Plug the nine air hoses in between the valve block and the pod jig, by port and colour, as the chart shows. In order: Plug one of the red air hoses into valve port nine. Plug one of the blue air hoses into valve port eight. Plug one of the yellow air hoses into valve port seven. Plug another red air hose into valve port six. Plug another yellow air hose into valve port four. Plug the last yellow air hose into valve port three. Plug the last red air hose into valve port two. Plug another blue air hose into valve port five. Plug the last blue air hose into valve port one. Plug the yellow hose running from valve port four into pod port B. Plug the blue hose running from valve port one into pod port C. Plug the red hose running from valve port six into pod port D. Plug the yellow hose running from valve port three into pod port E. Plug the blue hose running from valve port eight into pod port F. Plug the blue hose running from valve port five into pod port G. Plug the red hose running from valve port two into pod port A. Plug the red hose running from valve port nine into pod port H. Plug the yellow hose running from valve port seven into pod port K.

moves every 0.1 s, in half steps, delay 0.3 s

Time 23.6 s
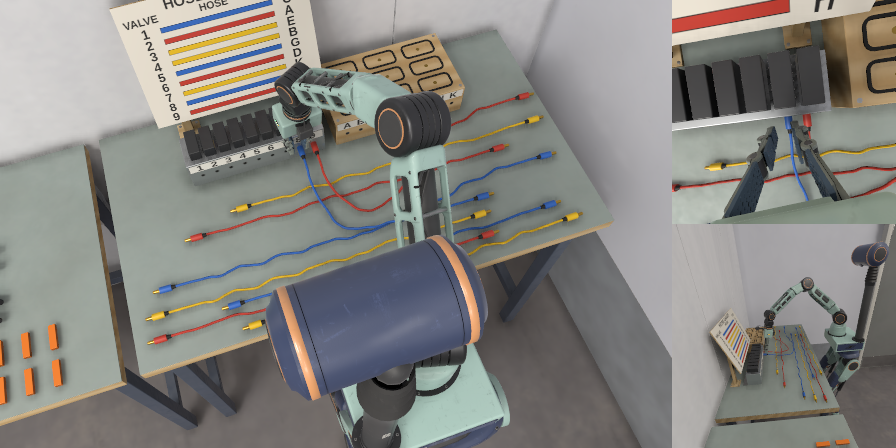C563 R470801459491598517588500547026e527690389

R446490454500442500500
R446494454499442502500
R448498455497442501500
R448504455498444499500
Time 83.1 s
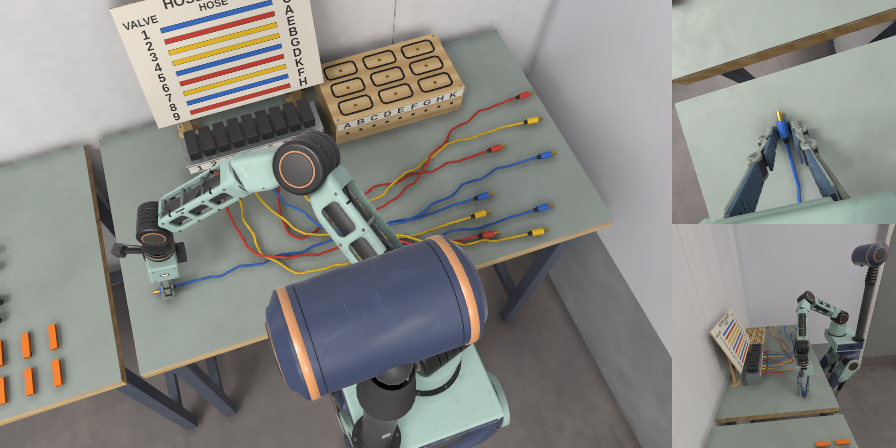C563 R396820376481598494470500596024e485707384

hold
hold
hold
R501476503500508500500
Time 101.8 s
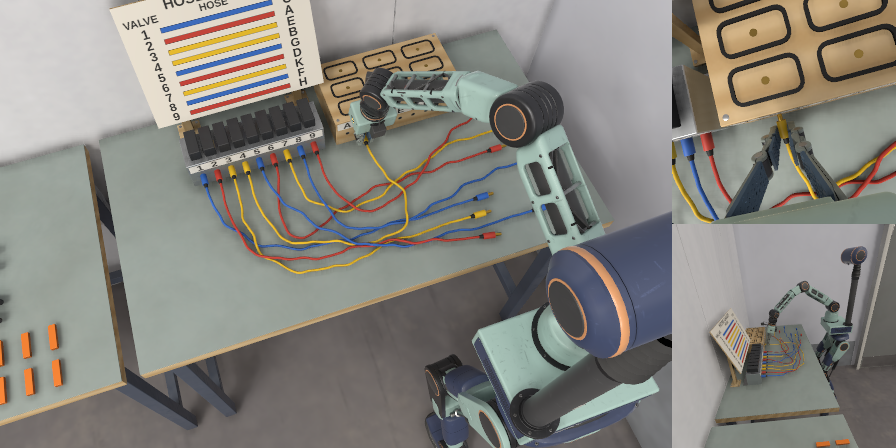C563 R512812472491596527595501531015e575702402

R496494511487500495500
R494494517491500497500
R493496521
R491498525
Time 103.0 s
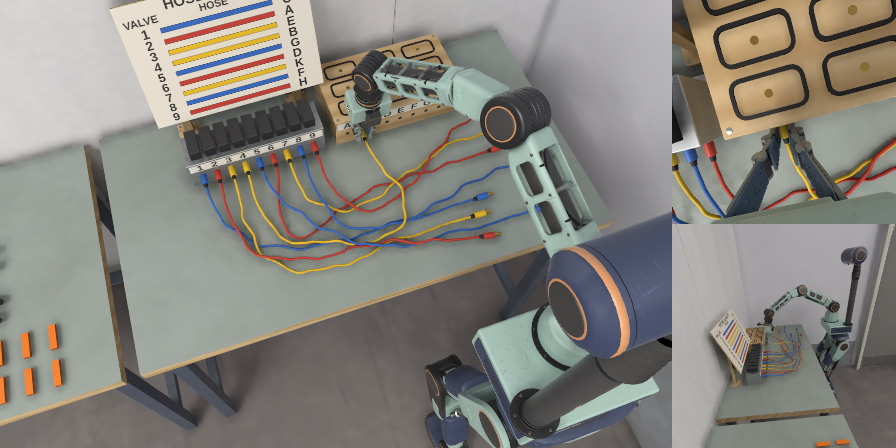C563 R511812475494598518595500531015e574710406

R501498498500500500511
R502498501
hold
R500496500
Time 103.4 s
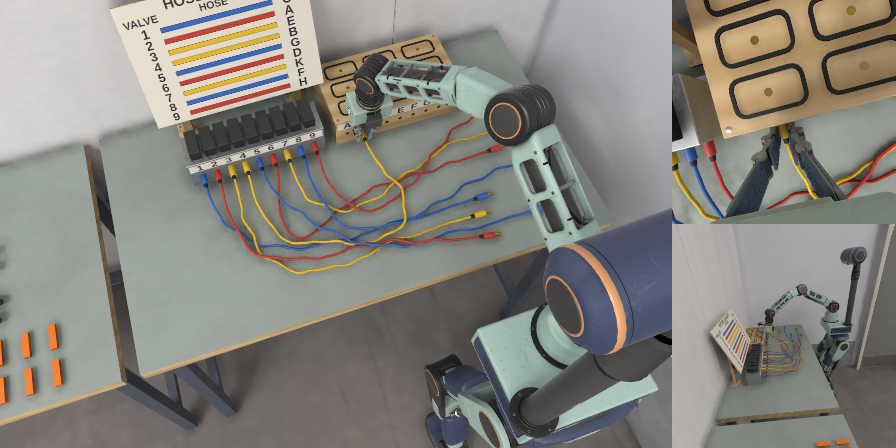C563 R511812474493598519595500532015e575708406

R499480497
R504460495500504500500
R519446488500516500500
R540446478498530499500
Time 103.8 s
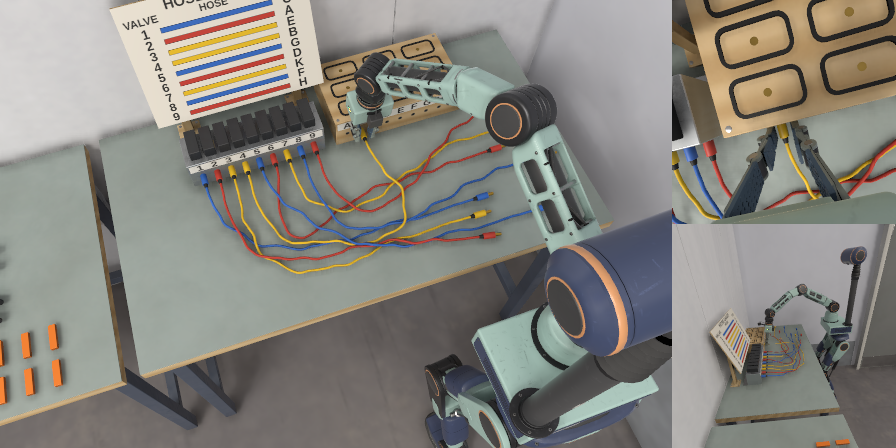C563 R512811474494598519595500532026e575708406

R564454463498544499500
R584464453501554498500
R594476448501558498500
R594484448498558499500
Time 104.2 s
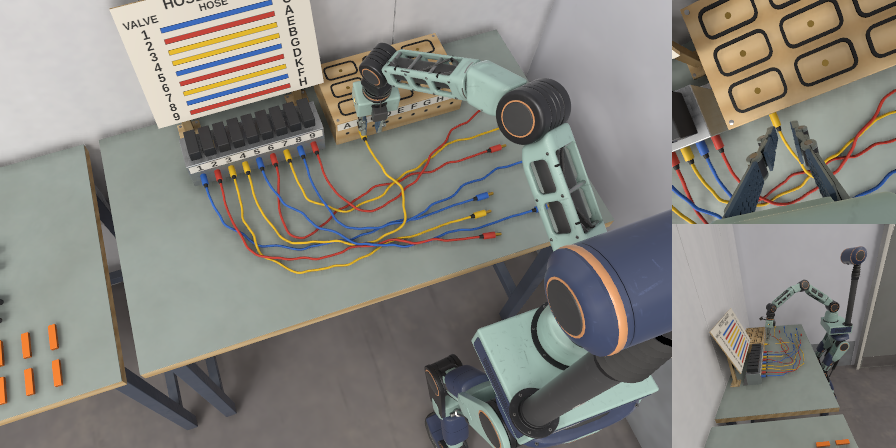C563 R517800471496598520599501516026e578700402

R594492448498558499500
R594496448499560497500
R593500446497560497500
R593504448496558499500
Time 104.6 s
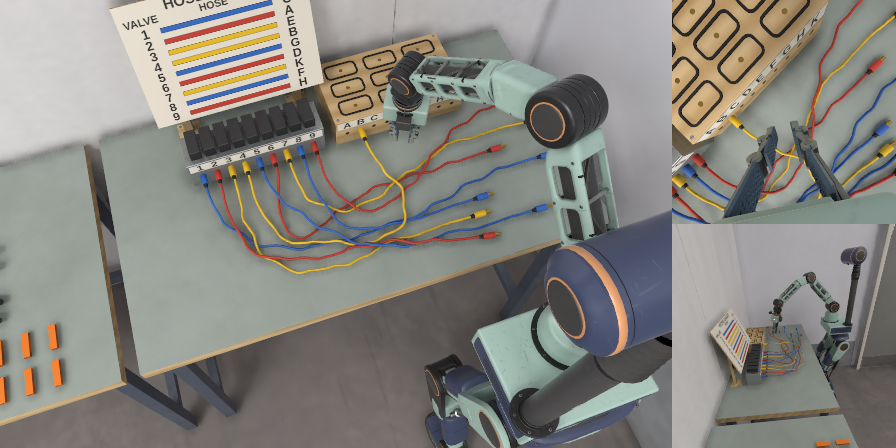C563 R538795460504598520596501473026e584685390

R597508447498558499500
R595512447499560497500e523478470
R593518448499560497500
R589524451499556497500
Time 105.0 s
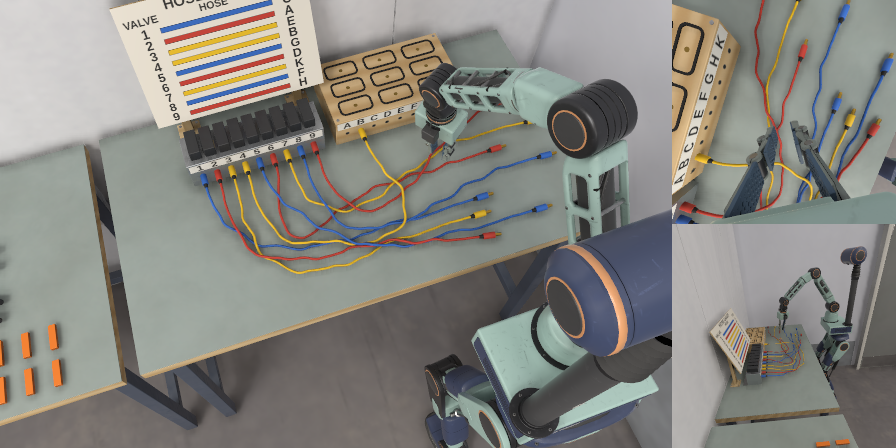C563 R558795448512598515576501434026e589676380

R572528458499544497500
R553530470498532499500
R532528482498518499500
R513520492
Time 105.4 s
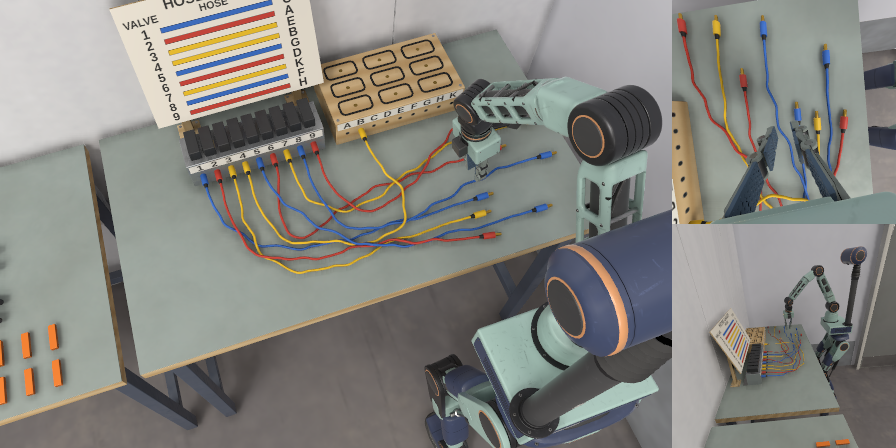C563 R578800437518598509542501409026e593672373

R503510497
hold
hold
R496520499
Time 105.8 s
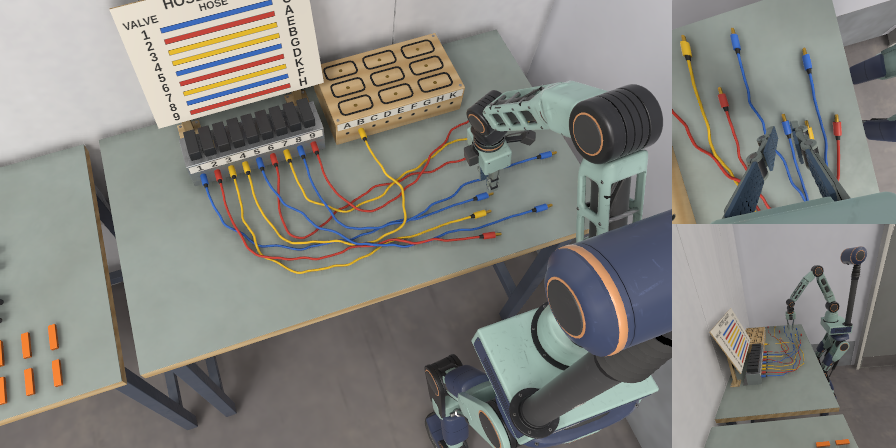C563 R584805433519598506531500405026e594672374

R491542497
R491554497
R491552495
R495542496
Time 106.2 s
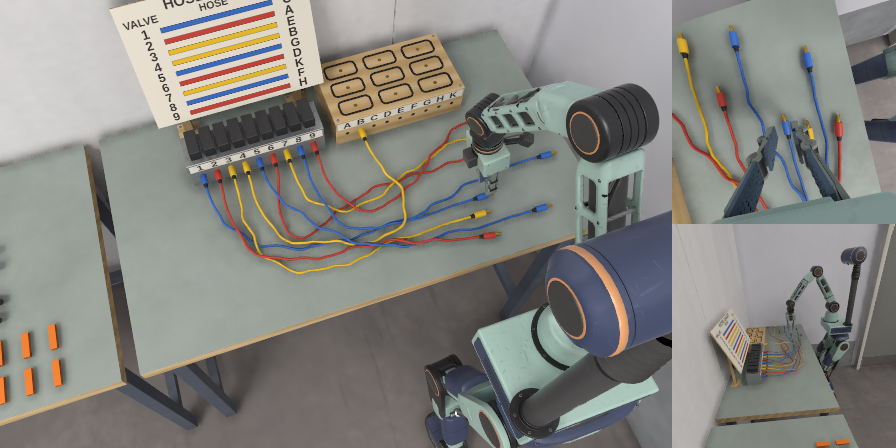C563 R583808433519598506531500405026e593673375

R498528499
R500516500
R500508500
R500504500
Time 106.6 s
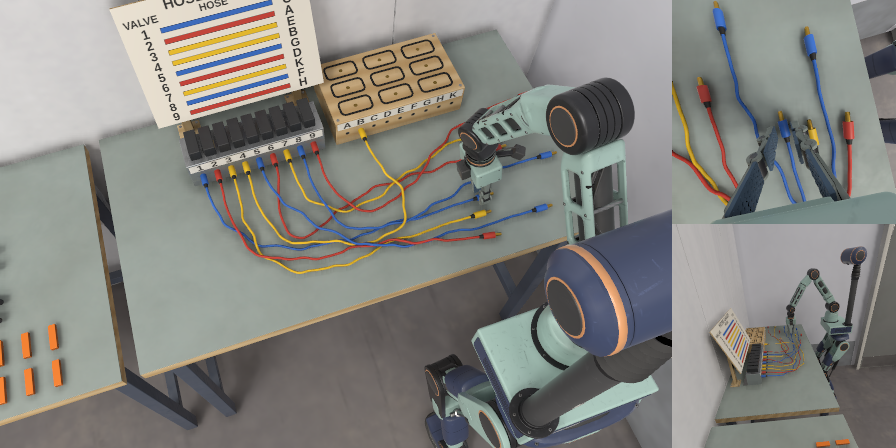C563 R582818433519598506531500405026e589678382

hold
hold
R500502500500500500475
hold
R501502498
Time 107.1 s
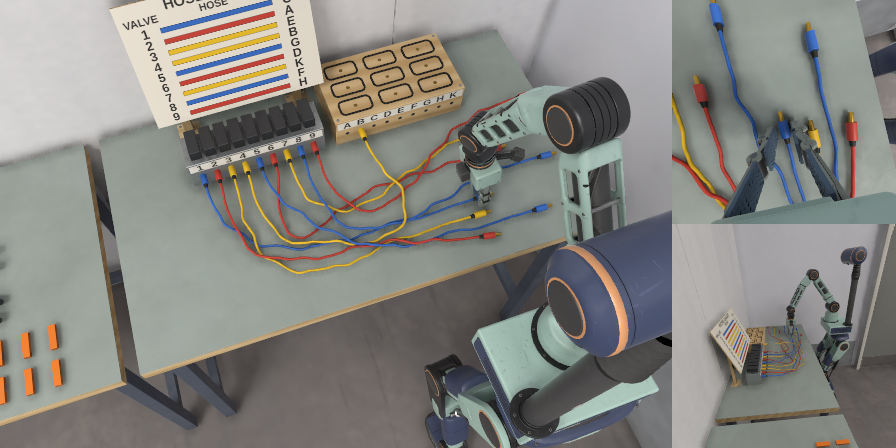C563 R582820433519598506531500405026e588679383

hold
hold
hold
hold
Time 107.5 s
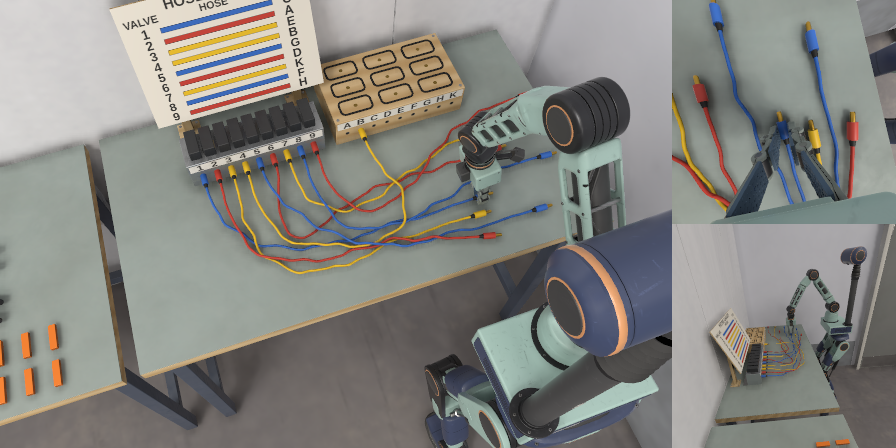C563 R582820433519598506531500405015e588679383

hold
R491480501500494500500
R480458502500484500500
R464436506500468500500
R452426511500454500500
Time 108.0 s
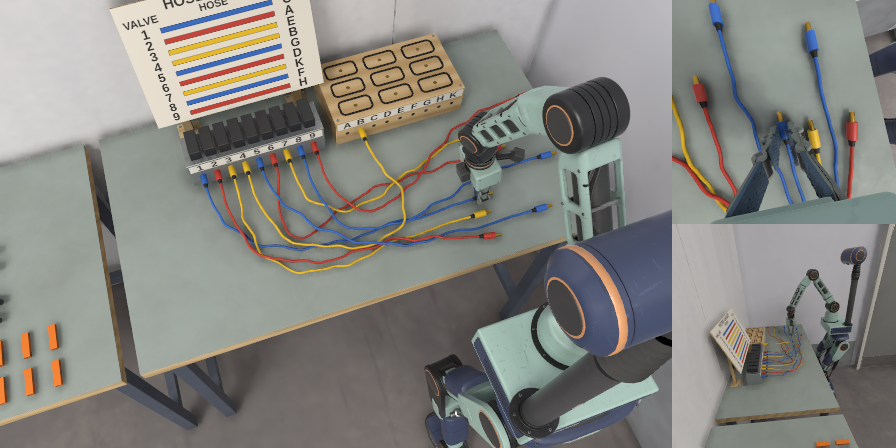C563 R582820432519598506531500405015e588679383

R439426517500446500500
R433436523500446500500
R425448531498446499500e506498500
R419458537497446501500
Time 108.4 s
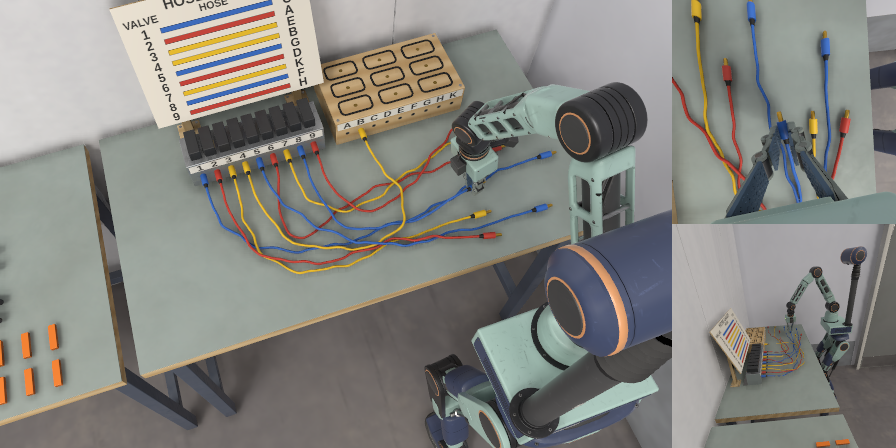C563 R575807434517598511552500414015e591673375

R418472541499446502500
R414484544501446503500
R415498549501446503500
R416510553499446502500
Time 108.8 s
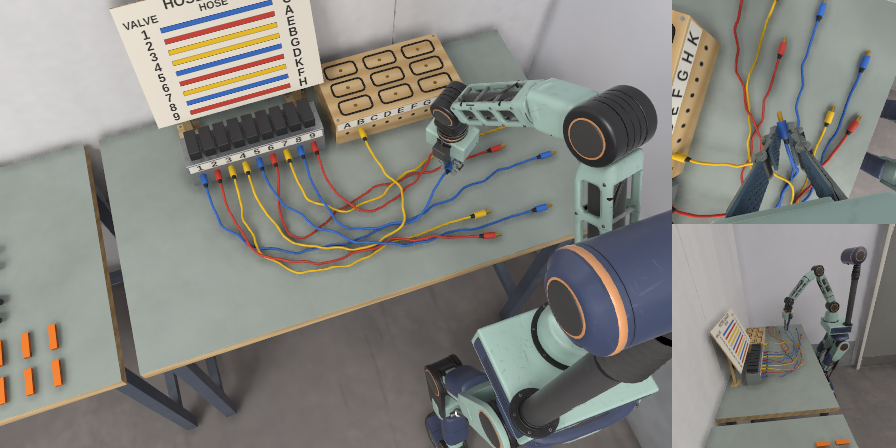C563 R559795440512598516582499442015e592672374

R421522555501446503500
R428532555501446503500
R436542556501446503500
R441550558501448503500
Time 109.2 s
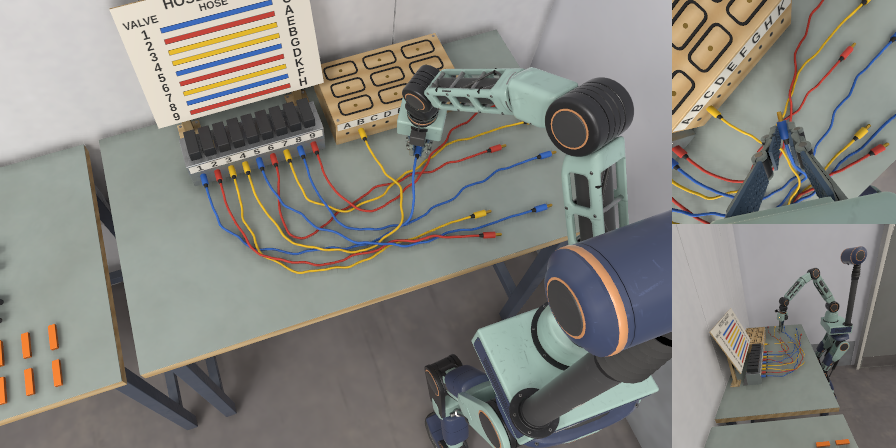C563 R541794450505598519598499479015e588679383

R455550550501460503500
R469546540501474503500
R484536528504488501500
R491526518
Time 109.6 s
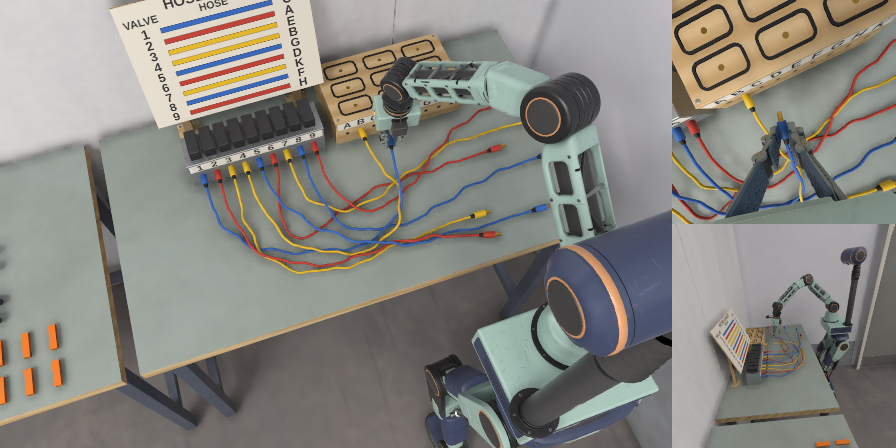C563 R526802462497598519598500519015e584691396

R495514509
R499506504
hold
hold
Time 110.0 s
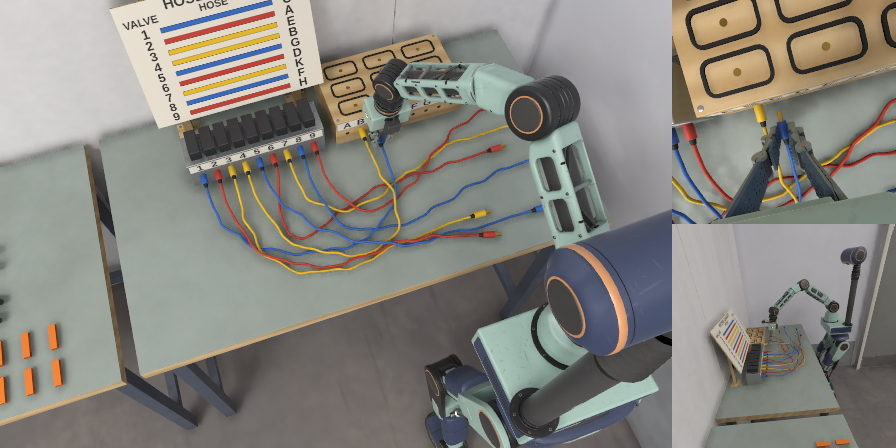C563 R521811469494598519595500531015e581700403

hold
R502500511e509510512
R503502522e509516516
R502502524e502518513
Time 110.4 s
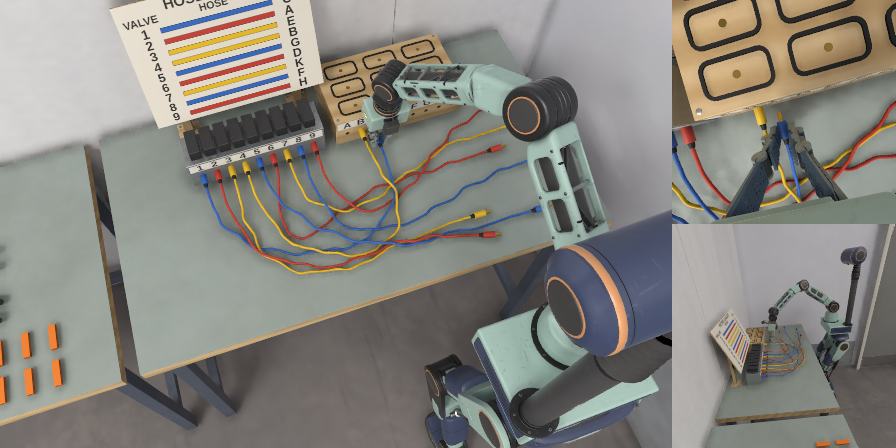C563 R521811470494598519595500531015e581700403

R497500520e497516509
R493498521e493516508
R491500526
R491500531
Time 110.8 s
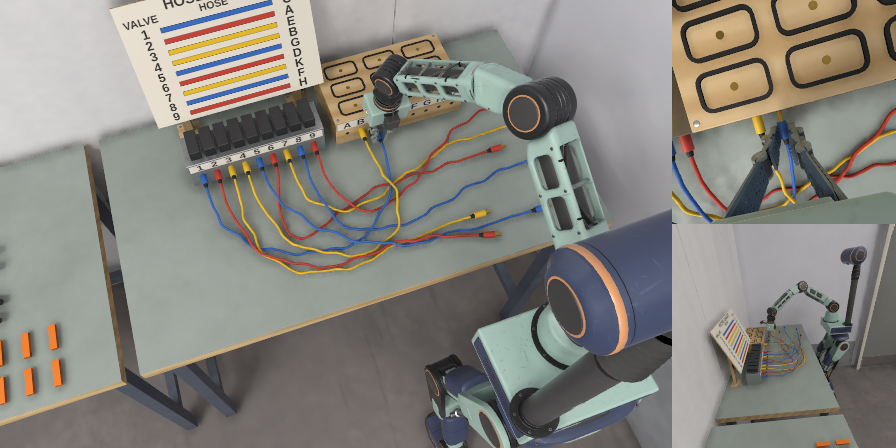C563 R521812474494598519595500531015e582703406

R489500532
R489502530
R492502523
R497500508
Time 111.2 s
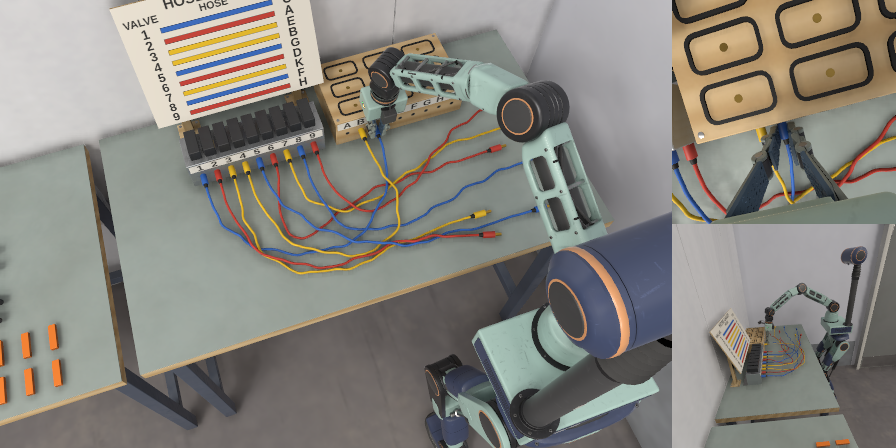C563 R520811477495598517595500531015e580707408

R502500494
R503500492
hold
hold
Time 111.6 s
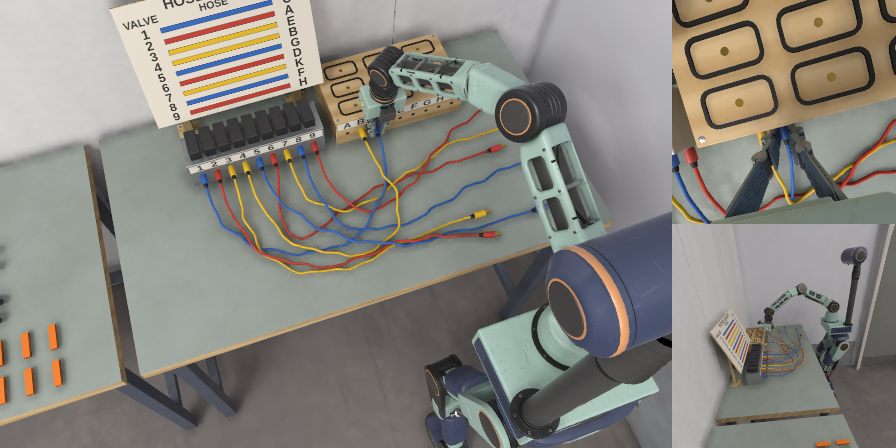C563 R520812478494598518595500531015e580708408

R501498498498500499511
R500500500
R499500502
R500496500
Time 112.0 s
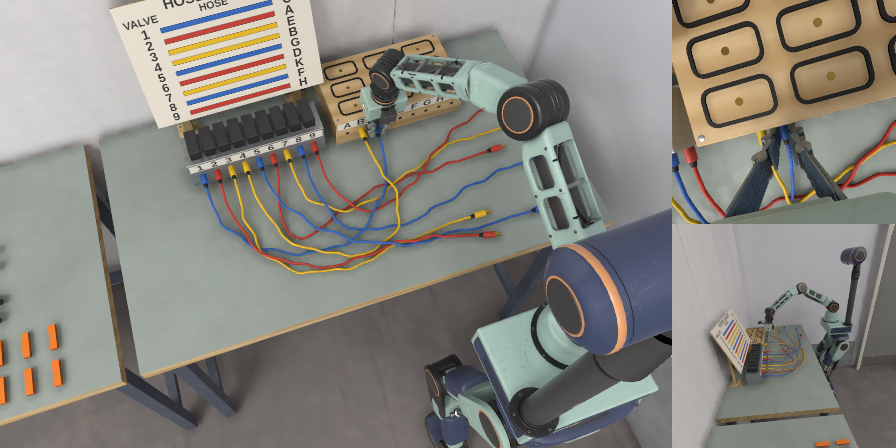C563 R520812478494598519595500531015e580706407

R501478498
R505460498500502500500
R520448497500514500500
R542446494500530500500
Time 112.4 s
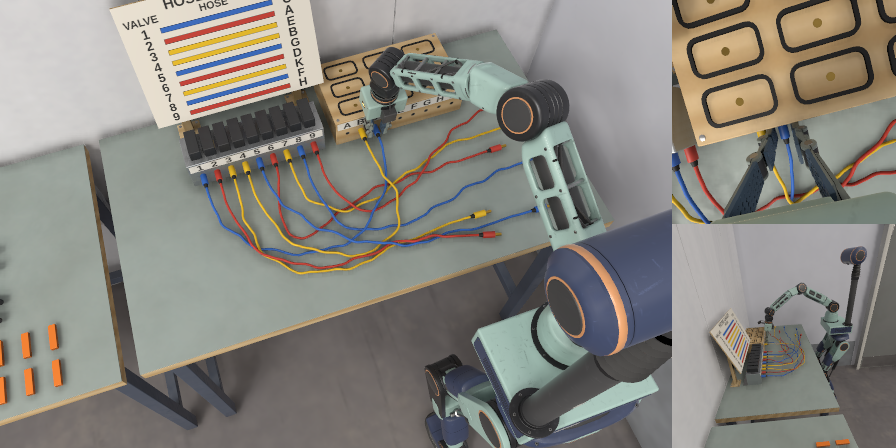C563 R520811477494598519595500531026e580707407

R568454492500544500500
R586466490500554500500
R597476490498558499500
R599484490498558499500
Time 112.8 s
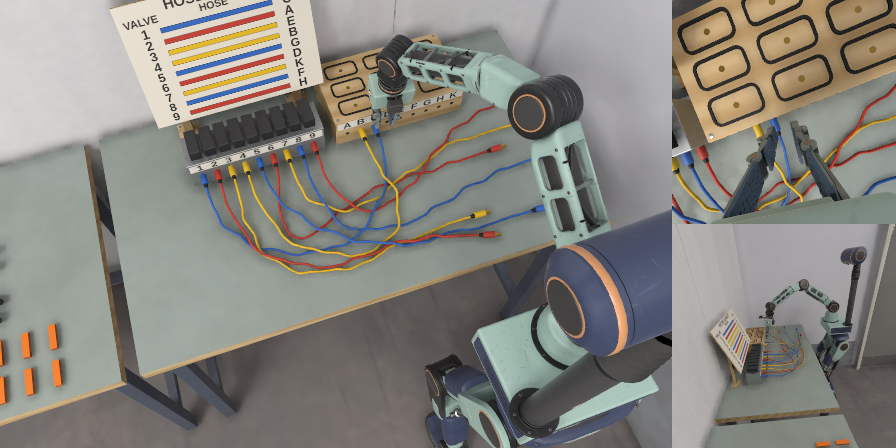C563 R526800476497598520599500516026e583699403

R601492489499558497500
R600496488499558497500e524476481
R599500490499558497500
R601504489498558499500
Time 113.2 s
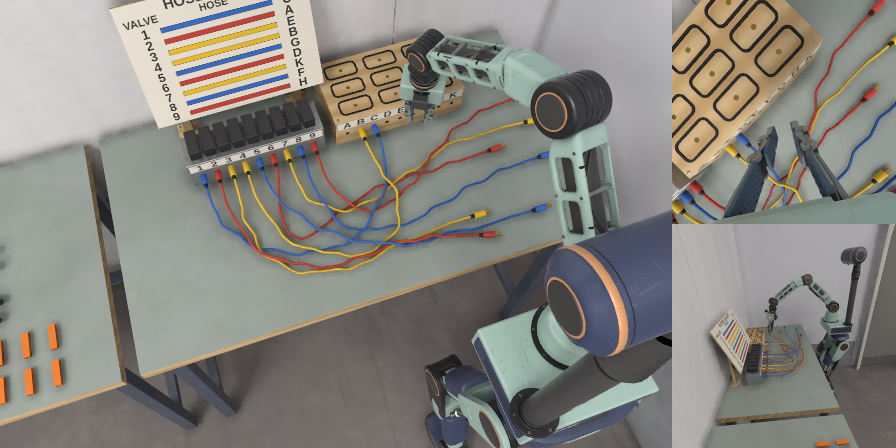C563 R547795474504598520596501473026e589689396

R600508488500556500500
R600512488501556498500
R597518490499558497500
R593524490498556499500
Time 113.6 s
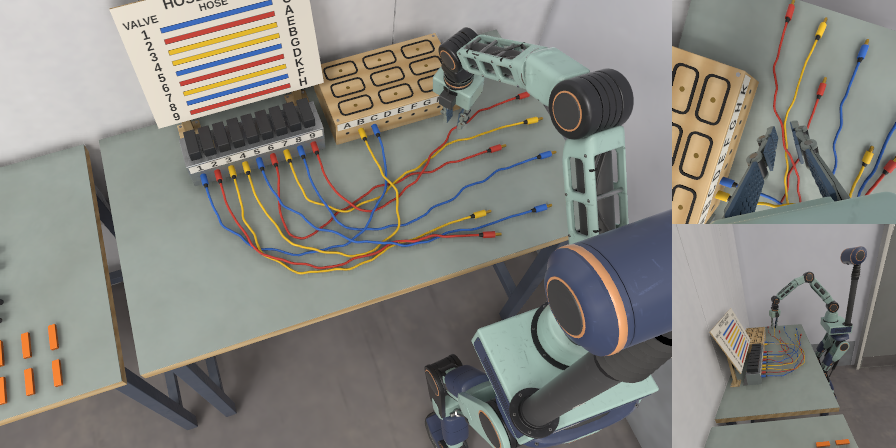C563 R569796472512598515576501435026e594684392

R577528491498544499500
R560530493501532498500
R533528497501518498500
R511520498
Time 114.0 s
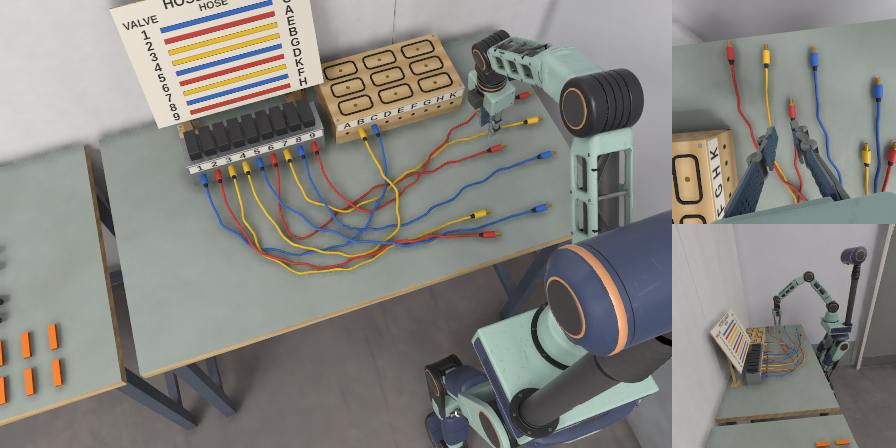C563 R590800469517598509543501410026e597683392

R503510499
hold
hold
R496520499
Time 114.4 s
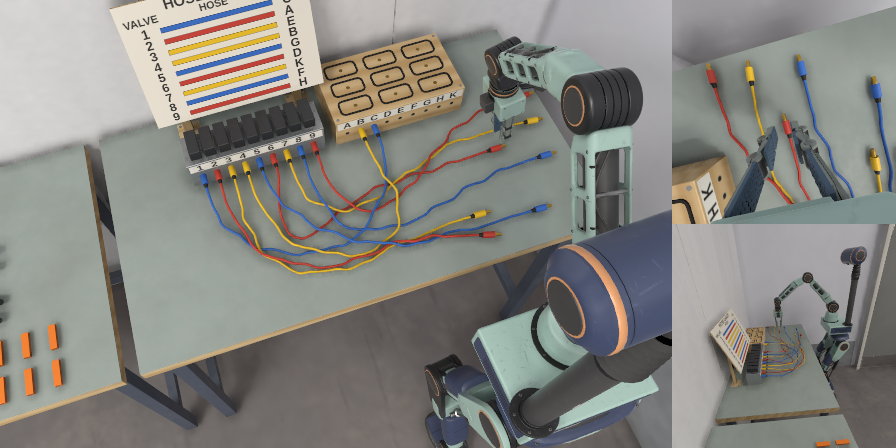C563 R596805469519598507532500405026e598685394

R492540497500498500500e498516518
R491552497e496522522
R491552495
R495544496
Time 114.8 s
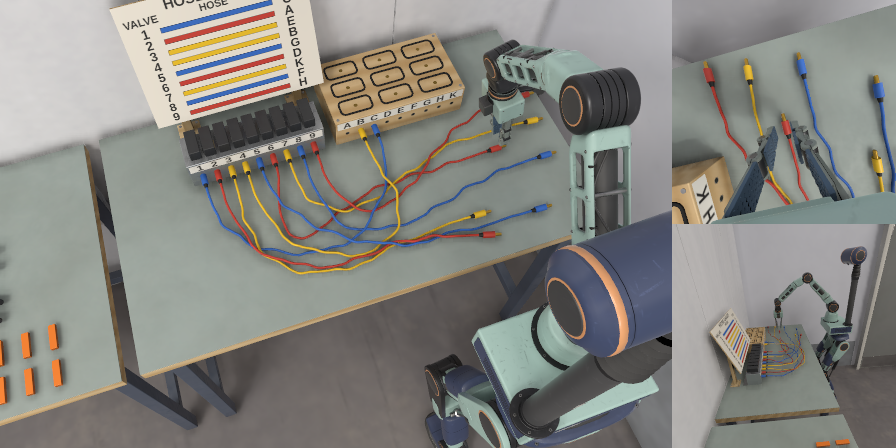C563 R596808468519598507532500405026e598686395

R499530497
R500516500
R500508500
hold
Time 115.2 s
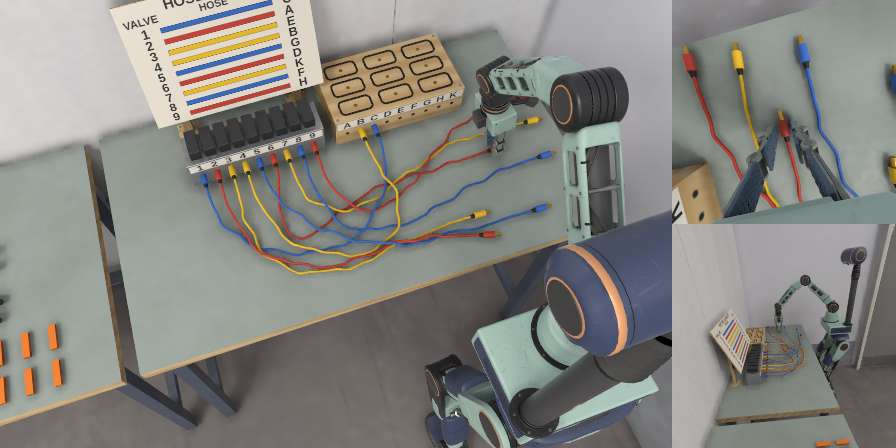C563 R594818468519598507533500406026e596690399

hold
R500504500498500499475
hold
R500502500500500500500
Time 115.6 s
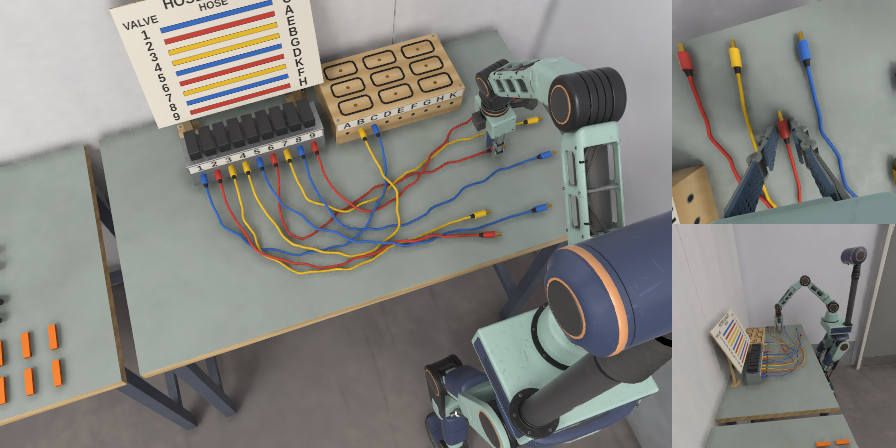C563 R594819468519598507533501406026e596691400

R501502498
hold
hold
hold
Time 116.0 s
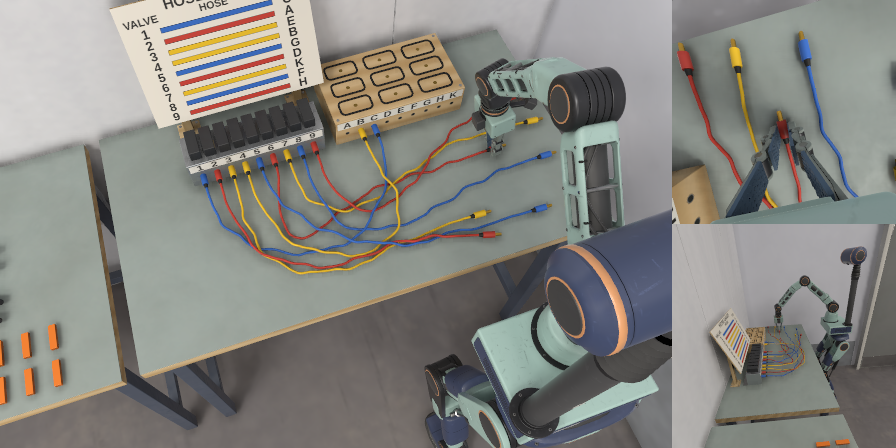C563 R594820468519598507533500406015e596692400

hold
R498476499500492500500
R494448500500482500500
R480420497500464500500
R463408496498448499500
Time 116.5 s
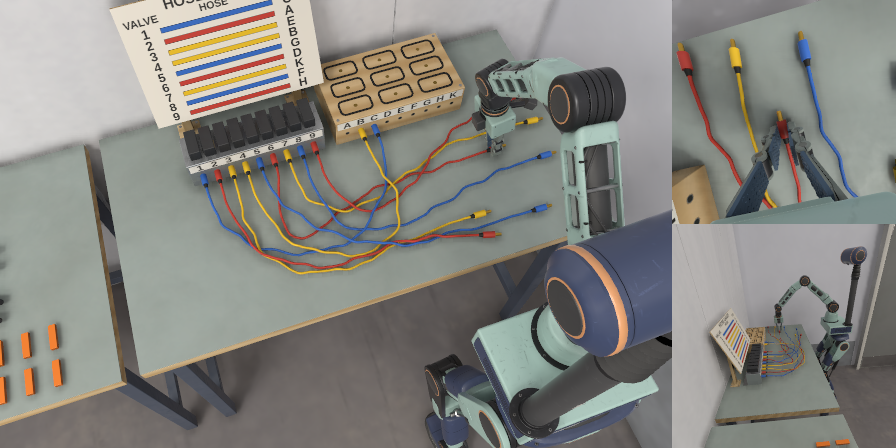C563 R594820468519598507533500406015e596692400

R441412492497440501500
R422428492499440502500
R408448491500440500500
R395466491500438500500e493494491
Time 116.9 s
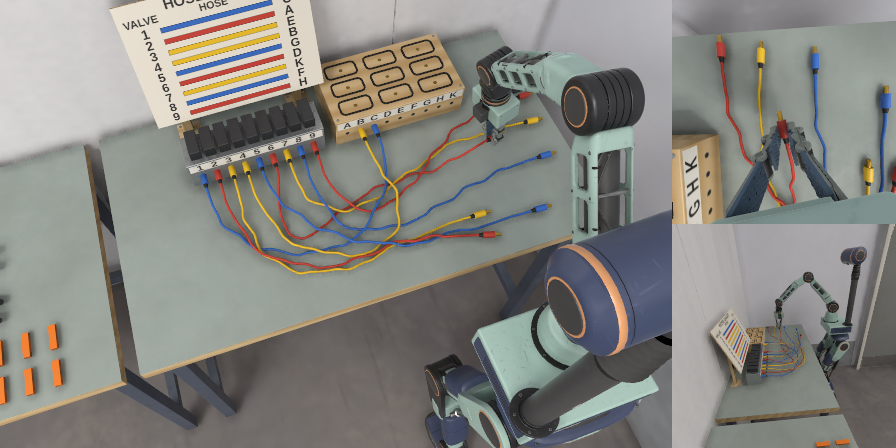C563 R590804467517598512556500417015e598683392

R390486493500440500500e491504507
R391502496499440502500e483514517
R389518501499440502500e478524526
R392532505499440502500
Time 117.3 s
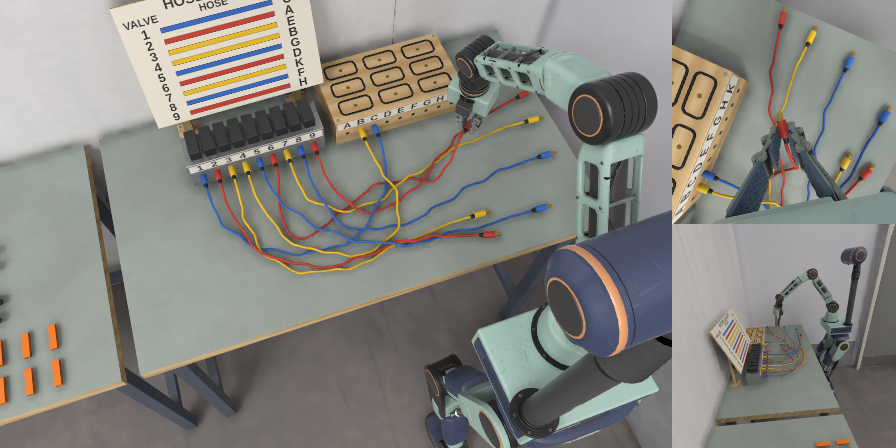C563 R570792465510598518587500451015e598678386

R400546512499440502500
R410556519501442503500
R432558525501454503500
R453554524501468503500
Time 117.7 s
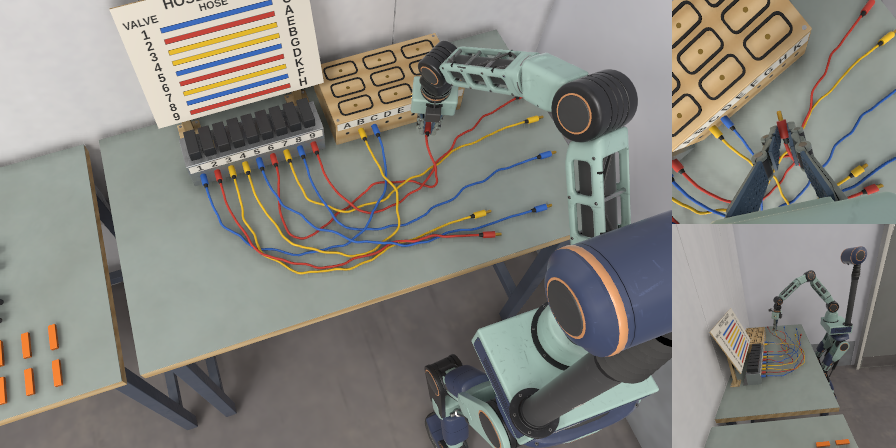C563 R547795465502598520600499494015e593684391

R476542521501484503500
R488530517
R496516511
R500508506
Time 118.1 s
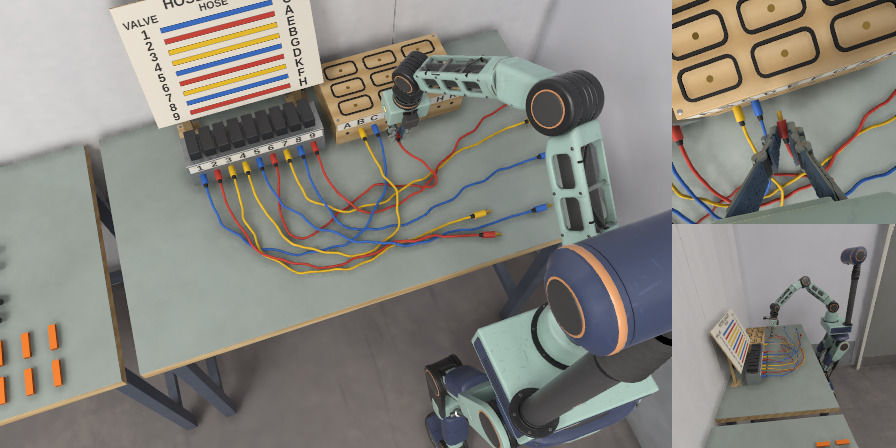C563 R531807470495598519596499529015e588695402

hold
hold
hold
R503500510
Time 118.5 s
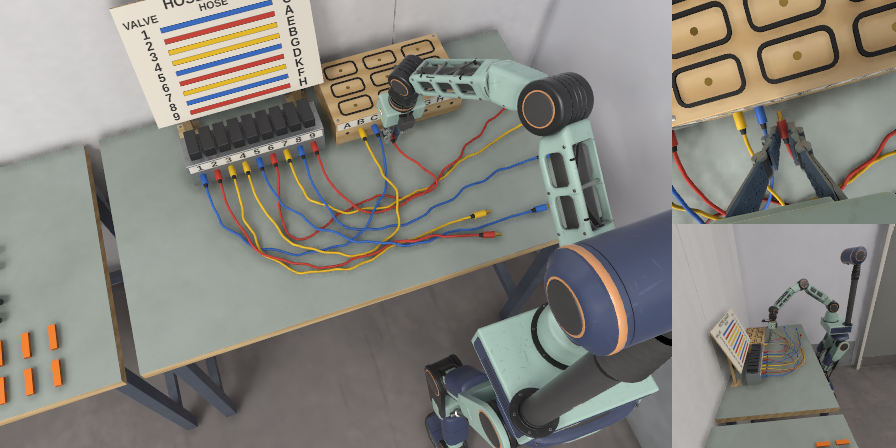C563 R530811472494598519595500531015e587699404

R503500520
R500502523
R495500521
R492500523
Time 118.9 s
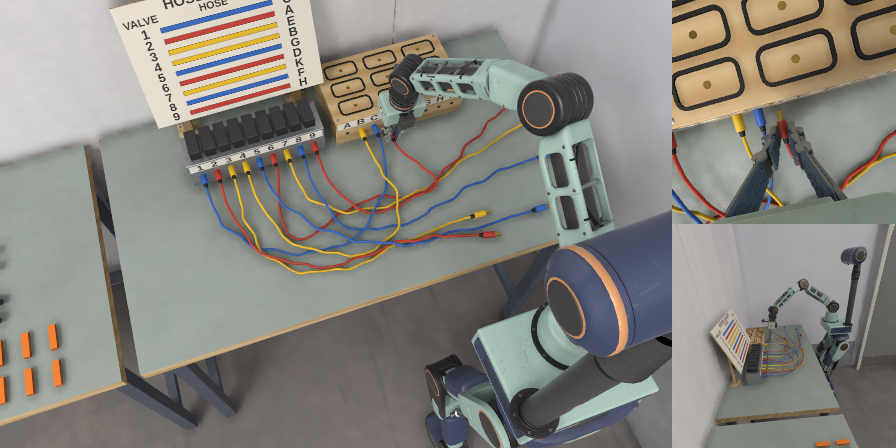C563 R530811474494598519595500531015e587699405

R491500525
R491500531
R491502531
R492502529
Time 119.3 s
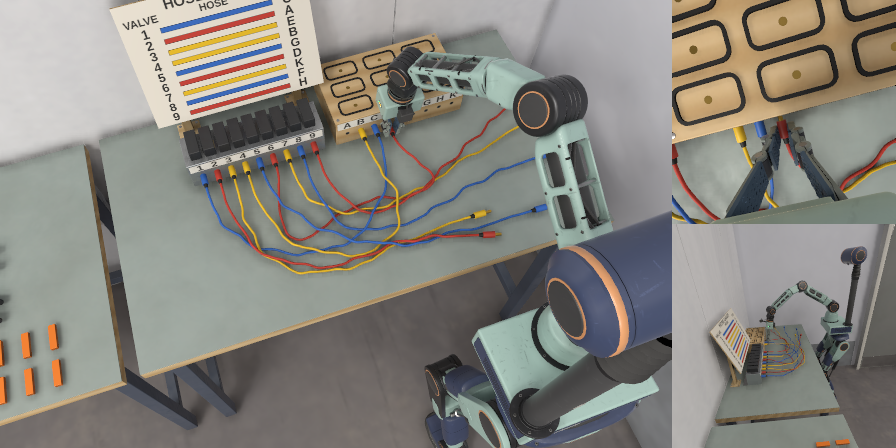C563 R529811479494598518595500531015e586704408

R492502523
R498500506
R502500494
R503500492
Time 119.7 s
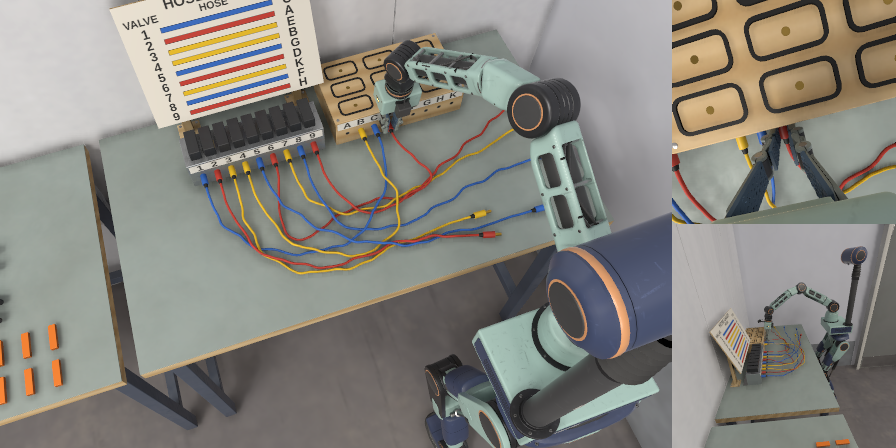C563 R529811480495598517595500531015e585707409

hold
hold
R501498498498500499511
R500500500
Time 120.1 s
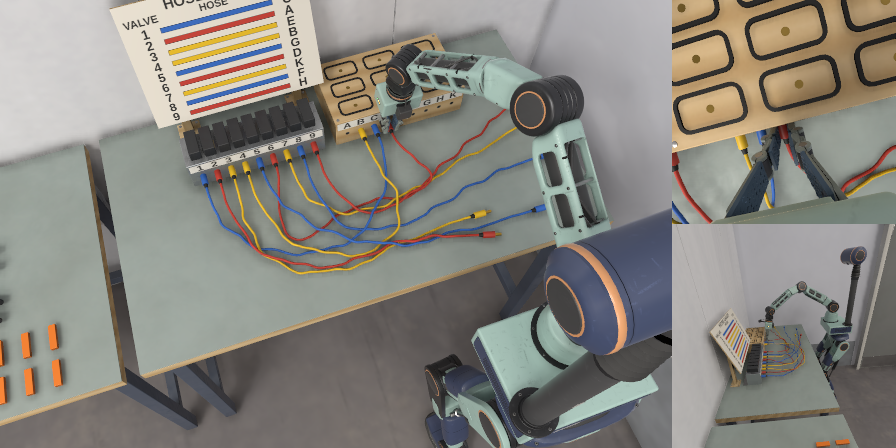C563 R529812480493598519595500531015e585704408

R500498500
R500494500
R501478498
R504460495500502500500
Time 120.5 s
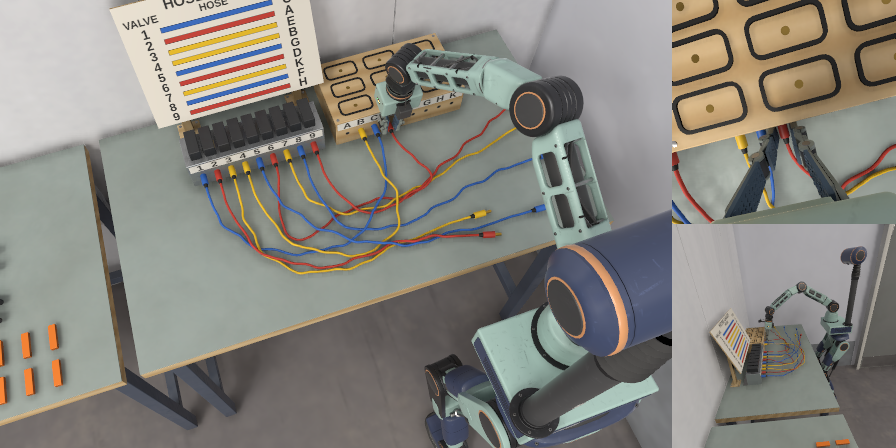C563 R529812480494598518595500531026e585705408

R515448482500516500500e514462477
R528446468500530500500
R548454449501544498500
R561466435501554498500
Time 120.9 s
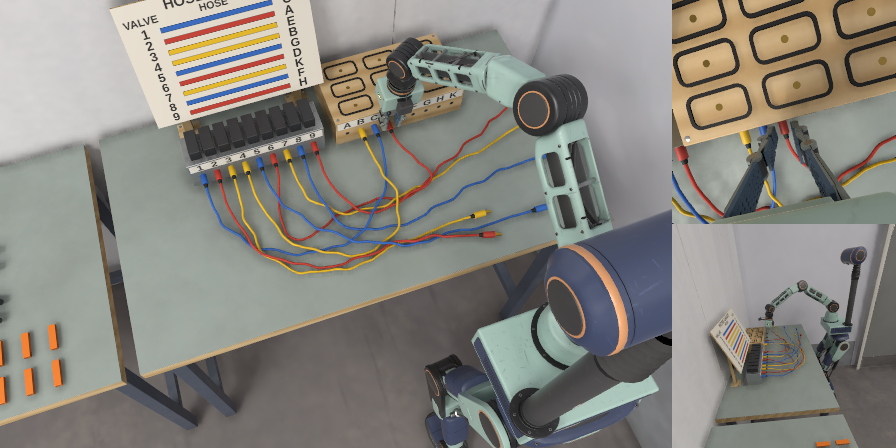C563 R529806479494598519596500529026e586702406

R566476426498560499500
R569484425498560499500
R570492423499560497500
R570496423499558497500
